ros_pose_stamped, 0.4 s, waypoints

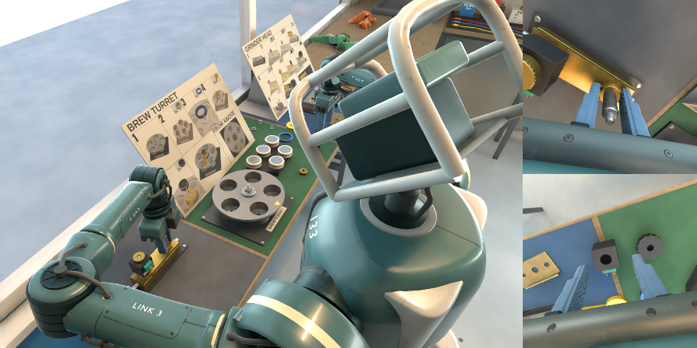R 440 -593 72, 0 0 -100, -10 100 0, 58. L 495 91 49, 1 0 -100, 51 -86 0, 26. Base. Camera -30 390 761, 46 -60 -66, -79 -61 0
right_pose: {position: {x: 0.4405, y: -0.5927, z: 0.0718}, orientation: {x: 0.049, y: -0.999, z: 0.000, w: 0.001}}
right_gripper: {position: 0.0577}
left_pose: {position: {x: 0.4953, y: 0.0910, z: 0.0487}, orientation: {x: -0.965, y: -0.263, z: -0.004, w: 0.001}}
left_gripper: {position: 0.0264}
base: {forward: 0.0000, left: 0.0000, turn_left: 0.000}

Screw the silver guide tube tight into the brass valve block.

right_pose: {position: {x: 0.4405, y: -0.5927, z: 0.0720}, orientation: {x: 0.049, y: -0.999, z: 0.000, w: 0.001}}
left_pose: {position: {x: 0.4953, y: 0.0910, z: 0.0487}, orientation: {x: -0.990, y: 0.140, z: -0.001, w: 0.003}}
left_gripper: {position: 0.0184}
base: {forward: -0.0001, left: -0.0001, turn_left: 0.000}
